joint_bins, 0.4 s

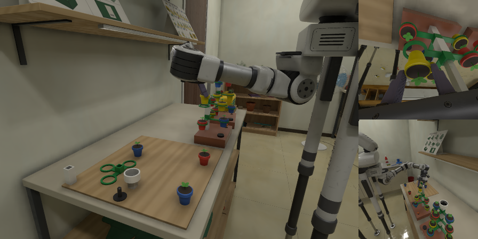R joints -35 100 80 108 53 91 -103, 594 -202 259, -38 -20 -90, 46 -89 0, 48. Torso joints 643. Base. Camera 329 758 434, 37 -88 -30, -92 -39 1

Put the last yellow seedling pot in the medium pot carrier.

127 124 133 131 133 124 130 105 128 128 128 128
